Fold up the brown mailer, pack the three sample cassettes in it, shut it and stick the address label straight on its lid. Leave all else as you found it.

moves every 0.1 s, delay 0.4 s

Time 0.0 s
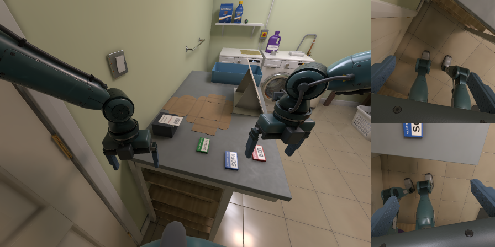C538 R559581319499600500600501507110e608491271 L464594318501600500600499507110e421488283 E496538

hold
E492502
E470506
E439511
E406517
E379522
E361526
E355527
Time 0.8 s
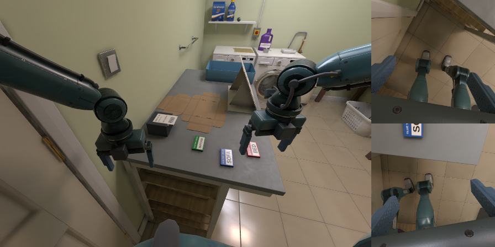C539 R549580325499600500598501518110e602491283 L454593313501600500598499518110e415487274 E490539

E361526
E378522
E405518
E440511
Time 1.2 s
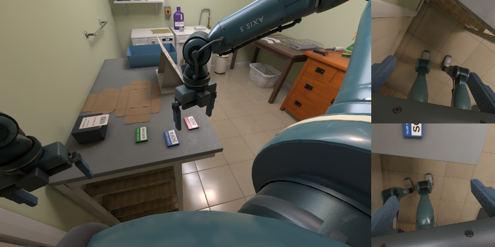C545 R489578337499600500573501568110e557489330 L416591276501600500573499568110e404485222 E457545

hold
hold
hold
hold
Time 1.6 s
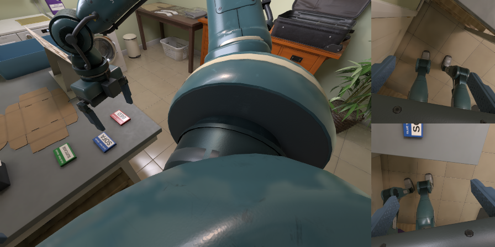C550 R443576322499600500535501593110e506487346 L404589235500600501535499594110e418483181 E431550

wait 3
E509500
E532500
E564500
E596500
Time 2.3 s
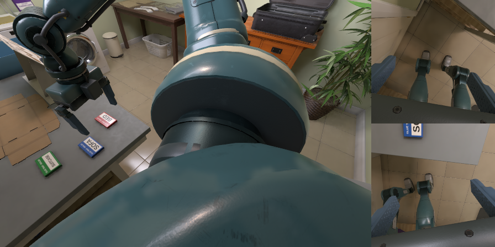C550 R439576320499600500532501595110e502487346 L404589231500600501532499595110e420483178 E428550

E622500
E640500
E648500
E643500
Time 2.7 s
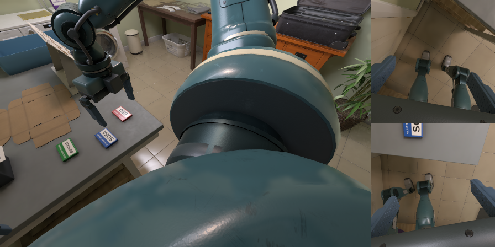C550 R461576331499600500552501585110e528487343 L406589253500600501552499585110e410483197 E442550

E628500
E603500
E571500
hold
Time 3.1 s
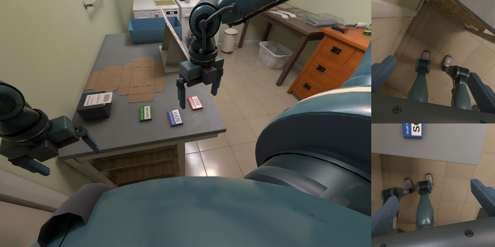C550 R527576335499600500593501538110e589487306 L437589304501600500592499538110e408483257 E478550

hold
hold
hold
hold
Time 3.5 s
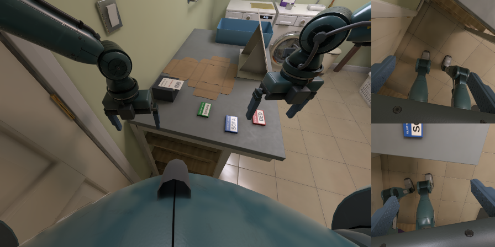C550 R564576319499600500600501502110e610487269 L468589322501600500600499502110e423483289 E499550

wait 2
E500494
E500476
E500456
E500449
E500461
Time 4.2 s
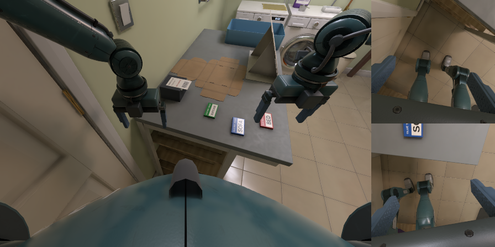C550 R565576317499600500600501500110e610487267 L470589323501600500600499500110e424483291 E500550

hold
hold
hold
hold
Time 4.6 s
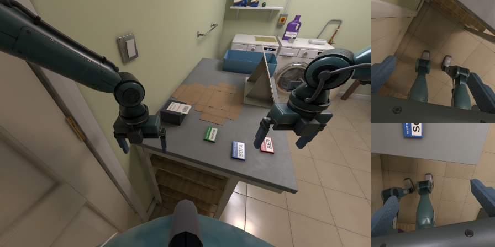C539 R565580315499600500600501500110e610491264 L470593320501600500600499500110e424487288 E500539

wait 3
B500499500
B499497501
B498495502
B497493503
B496491504
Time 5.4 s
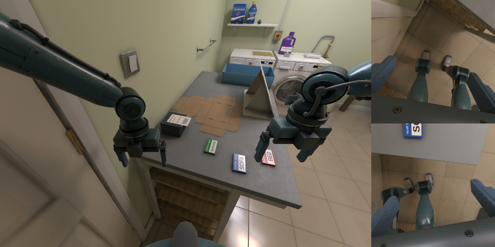C538 R565581315499600500600501500110e610491264 L470594320501600500600499500110e425488288 E500538

B495488504
B494486505
B493485506
B492483507
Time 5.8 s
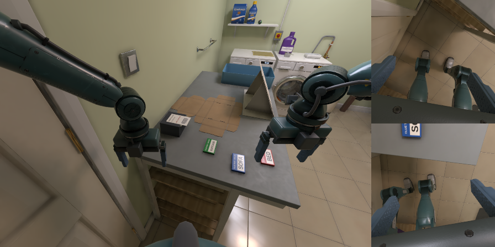C538 R565581315499600500600501500110e611491264 L470594320501600500600499500110e425488287 E500538

B492481507
B491479508
B490476509
B489475509
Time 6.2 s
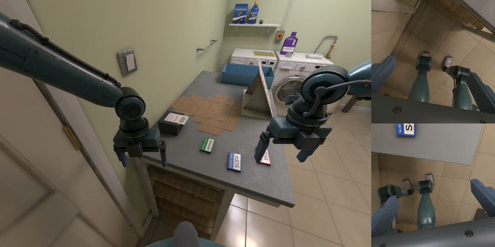C538 R565581315499600500600501500110e611491264 L470594320501600500600499500110e425488287 E500538

B489474510
B488472511
B488470511
B487469511
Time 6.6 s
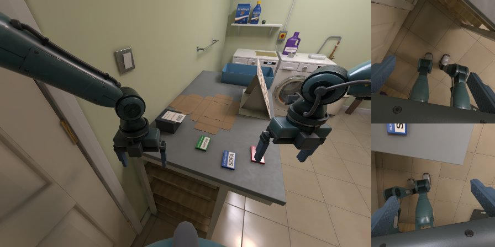C538 R565581315500600500600500500110e612491264 L470594320501600500600499500110e426488287 E500538

B486468512
B486467513
B486466513
B485464514
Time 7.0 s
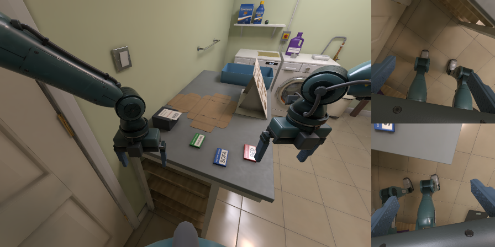C538 R565581315499600500600501500110e612491264 L470594320501600500600499500110e426488287 E500538

B485463514
B484462514
B484462514
B484462515
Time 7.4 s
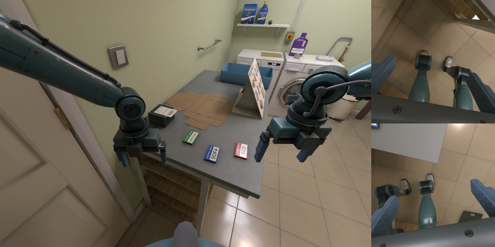C538 R565581315500600500600500500110e612491264 L470594320501600500600499500110e426488286 E500538

B484461515
B483461515
B483460515
B484461515
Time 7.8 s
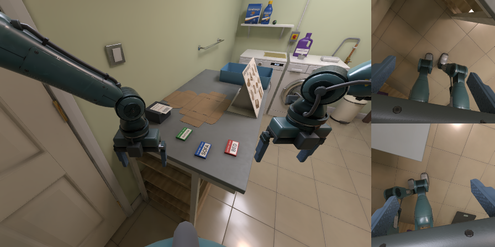C538 R565581315500600500600500500110e612491264 L470594320501600500600499500110e426488286 E500538

B484460515
B483460515
B483460515
B484461515
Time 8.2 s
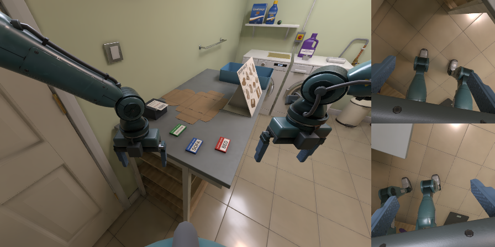C538 R565581315499600500600501500110e612491264 L470594320501600500600499500110e426488287 E500538

B484462514
B484462514
B484463514
B485464514
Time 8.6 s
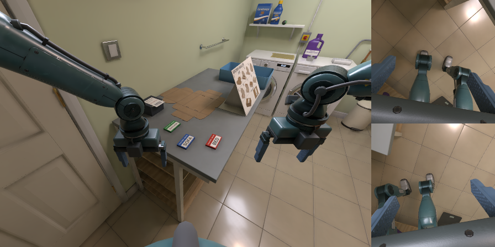C538 R565581315499600500600501500110e612491264 L470594320501600500600499500110e426488287 E500538

B485465514
B486466513
B486466513
B486467512
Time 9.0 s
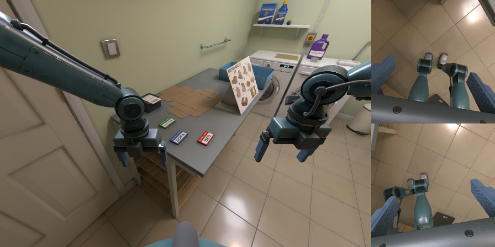C538 R565581315499600500600501500110e612491264 L470594320501600500600499500110e426488287 E500538

B487469512
B488471511
B489473510
B489474510
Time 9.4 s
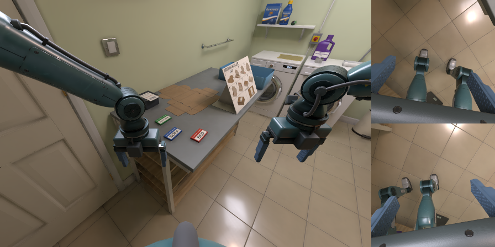C538 R565581315499600500600501500110e612491264 L470594320501600500600499500110e426488287 E500538

B489476510
B490478509
B491479508
B492481507
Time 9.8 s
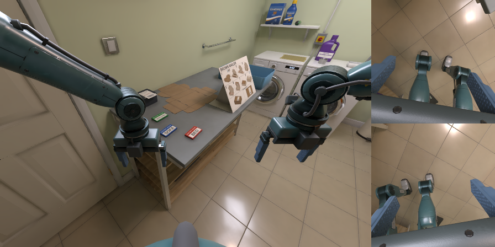C538 R565581315499600500600501500110e611491264 L470594320501600500600499500110e426488287 E500538

B493483506
B494485505
B494487505
B495489504
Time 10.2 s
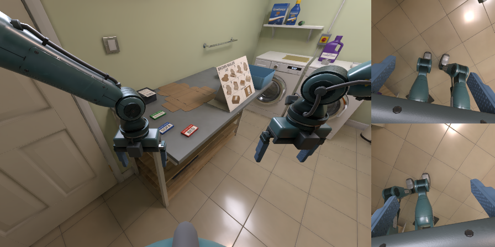C538 R565581315499600500600501500110e611491264 L470594320501600500600499500110e425488287 E500538

B496491504
B497493503
B498495502
hold
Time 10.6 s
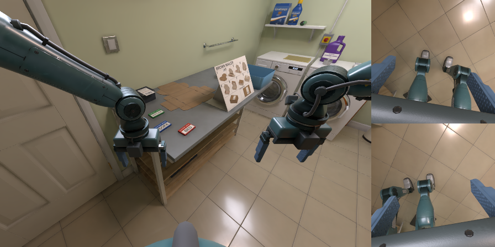C538 R565581315499600500600501500110e611491264 L470594320501600500600499500110e425488287 E500538

hold
hold
hold
R501499500500501500500
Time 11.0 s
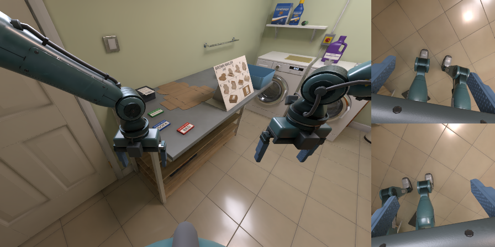C538 R565581315499600500600501500110e610491264 L470594320501600500600499500110e424488288 E500538

R503498501501503500500
R506496502501504501500
R508494503501506501500
R510493504502509501500
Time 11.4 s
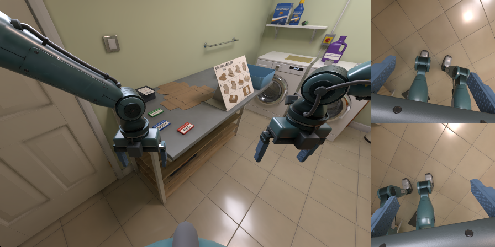C538 R565581315499600500600501500110e610491264 L470594320501600500600499500110e424488288 E500538

R512491504502510502500e505499487
R514489504502511503500e506499484
R516488504503514503500e508501483
R518488504503515504500e510502481
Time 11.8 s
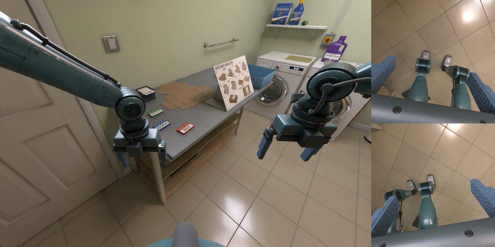C538 R568579316499600502600502492110e612492261 L470594320501600500600499500110e424488288 E500538

R519487503503516505500e510503480
R520486502503518506500e510505478
R520485502502519507500
R520486502502519509500
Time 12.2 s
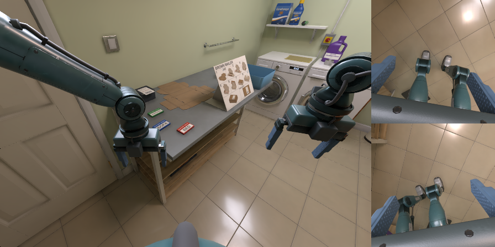C538 R575573318495600507596507473110e616492253 L470593320501600500600499500110e424488288 E500538

R520487501503519510500
R520487500502520511500
R518487500501520512500
R516489500501520514500
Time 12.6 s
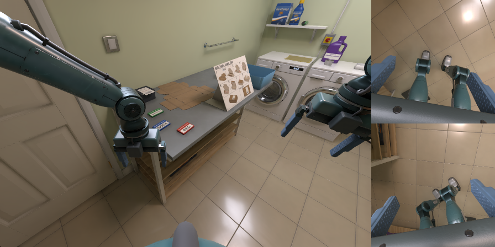C538 R584567319487598514583518448110e621496243 L470594320501600500600499500110e424488288 E500538

R515491500501519515500
R513491500500518516500e511524483
R509492501499517518500e511527488
R506494503498516519500e510528491
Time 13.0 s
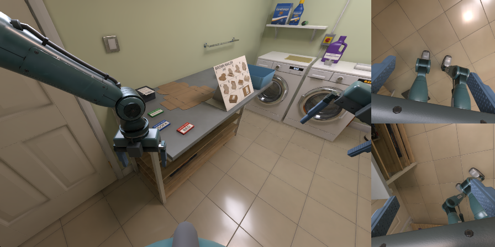C538 R592561319475594523559534426110e627504233 L470594320501600500600499500110e424488288 E500538

R503494504497515519500e509529495
R500494505497513520500e508529499
R496494507496510520500e507528503
R493494509495508519500e506527508
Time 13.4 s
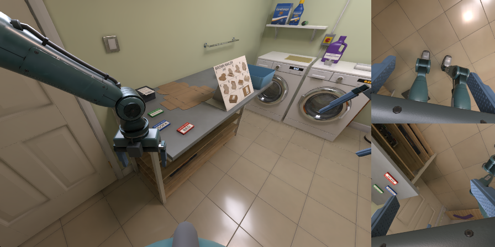C538 R598557319458585532525545414110e631515227 L470594320501600500600499500110e424488288 E500538

R490493510494507519500e505527511
R487490511494505519500e505527515
R484489511493503518500e504523519
R480489512492500517500
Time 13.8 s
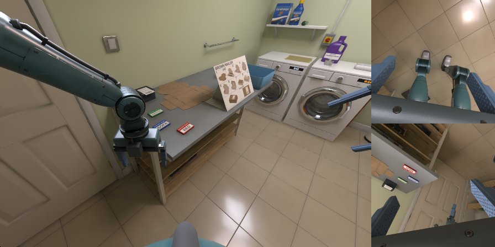C538 R597554322440571537495543410110e634527228 L470593320501600500600499500110e424488288 E500538

R477489512491498515500
R475488510489496513500e498511529 Le499500500
R472487508488494512500e497506531
R469486507488492509500e494500534 Le500499500
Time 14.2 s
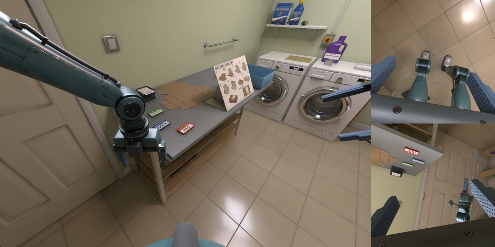C538 R591550327424555535478529407110e635538236 L470593320501600500600499500110e424488288 E500538

R468488505487490507500e492496535 Le500501500
R469486503487489504500e490491534 Le499502500
R470486501488489501500e488486533
R471485499488489499500e487484531
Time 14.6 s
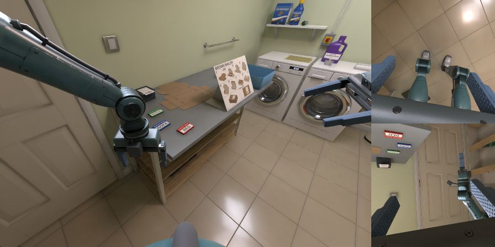C538 R580545331412543520481508402110e634541250 L470594320501600500600499500110e424488288 E500538

R474484497489490497500e486481529
R477484497490491495500e485476525
R480484496490492493500e484473522
R483484495491493492500e484472517
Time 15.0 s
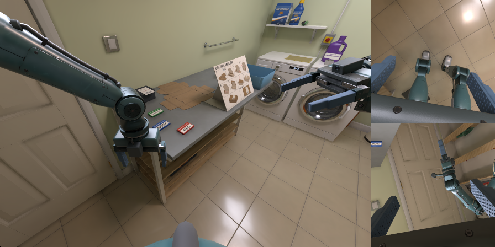C538 R566539332409540497498488401110e629535265 L470593320501600500600499500110e424488288 E500538

R486484495492495491500e484472514
R488483495493496491500e484472510
R490484495494497491500e485473507
R492484496495499490500e485474505
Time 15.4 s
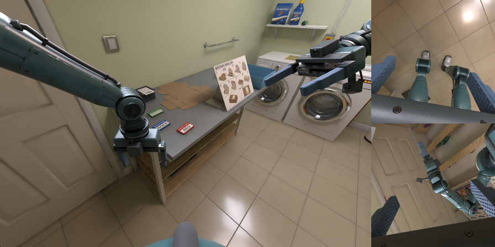C538 R556532330414546477510471405110e622524274 L470594320501600500600499500110e424488288 E500538

R494485496496499491500e486475502
R496486495497500492500e487477500
R497486496497501492500e488480499
R498487496497501493500e489482499
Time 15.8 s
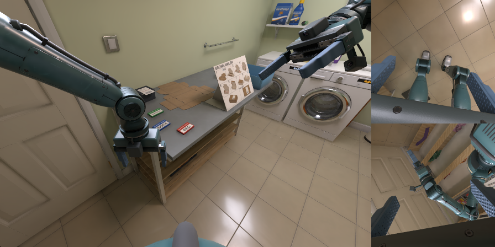C538 R551525328423554467511460409110e615512278 L470594320501600500600499500110e424488288 E500538

R498489496498501494500e491484498
R499491497499501494500e492487498
R499492498499501496500e492489498
R499494498499500497500e494492498
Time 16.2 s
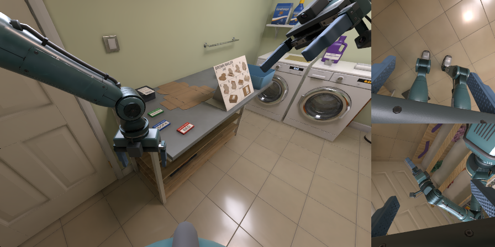C538 R549518327430562464505454411110e610502277 L470593320501600500600499500110e424488288 E500538

R500496499500500498500e497495499
hold
R500500500
hold
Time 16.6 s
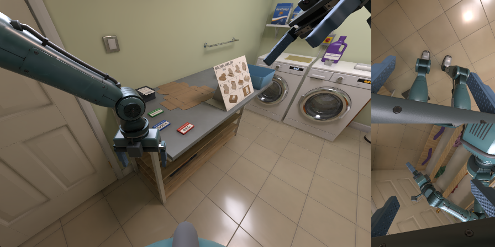C538 R548514325434566463500452412110e606497276 L470593320501600500600499500110e424488288 E500538

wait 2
L501500501501501500500
L502500504502503499500
L503500507504506498500
L504499510506508497500
